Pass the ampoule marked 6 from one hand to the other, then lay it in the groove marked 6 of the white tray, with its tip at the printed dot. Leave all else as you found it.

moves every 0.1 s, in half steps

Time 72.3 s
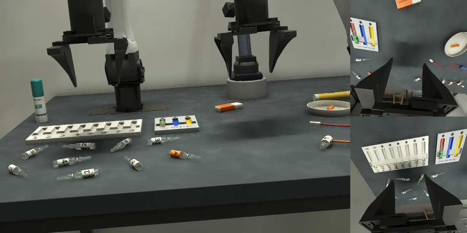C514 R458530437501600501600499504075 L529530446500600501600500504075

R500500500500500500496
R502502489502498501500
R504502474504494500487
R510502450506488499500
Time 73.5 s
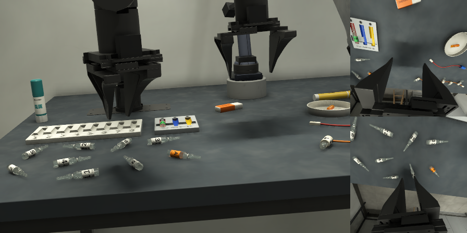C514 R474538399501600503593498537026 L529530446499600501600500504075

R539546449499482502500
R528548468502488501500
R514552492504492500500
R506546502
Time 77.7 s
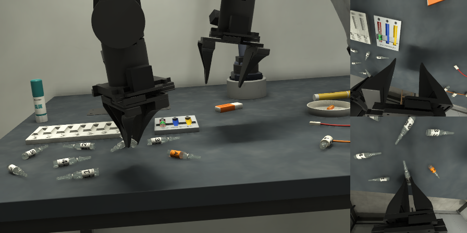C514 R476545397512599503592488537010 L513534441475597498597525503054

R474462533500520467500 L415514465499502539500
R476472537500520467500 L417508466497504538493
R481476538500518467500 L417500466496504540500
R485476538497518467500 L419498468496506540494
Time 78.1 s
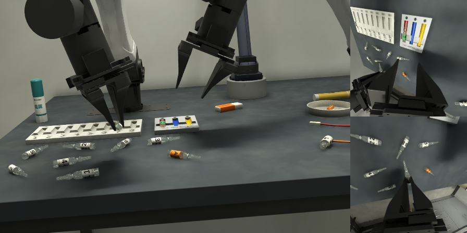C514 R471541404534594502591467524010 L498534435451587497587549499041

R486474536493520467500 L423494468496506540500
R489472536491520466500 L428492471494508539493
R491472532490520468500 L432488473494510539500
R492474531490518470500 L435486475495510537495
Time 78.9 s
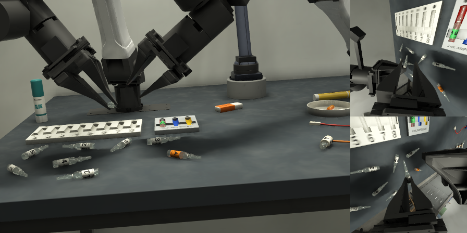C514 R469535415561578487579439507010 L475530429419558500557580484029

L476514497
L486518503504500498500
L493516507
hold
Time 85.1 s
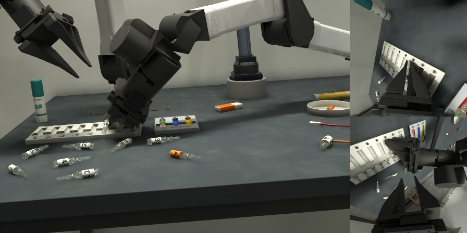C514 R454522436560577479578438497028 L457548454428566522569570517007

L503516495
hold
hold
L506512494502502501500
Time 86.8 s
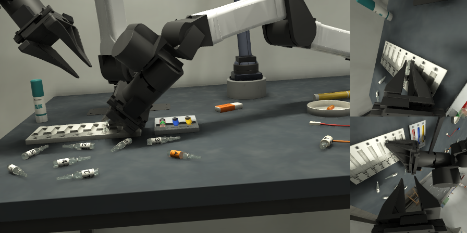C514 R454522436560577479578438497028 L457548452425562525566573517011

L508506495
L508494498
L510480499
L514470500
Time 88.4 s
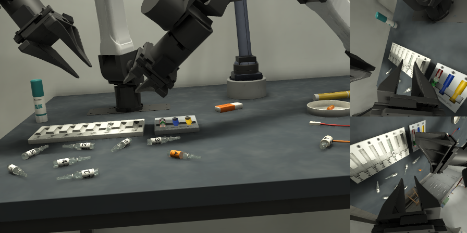C514 R454522436560577479578438497028 L471531454426562525567572517027

hold
hold
hold
hold
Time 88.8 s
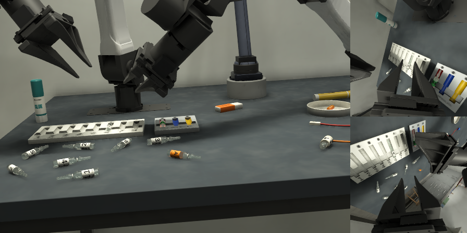C514 R454522436560577479578438497028 L471531454426562525567572517027

hold
hold
hold
hold
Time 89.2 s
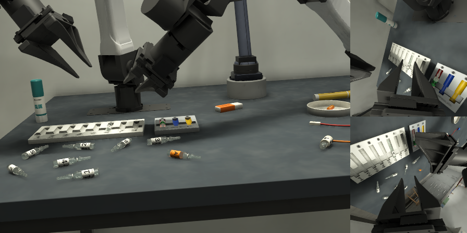C514 R454522436560577479578438497028 L471531454426562525567572517027

done
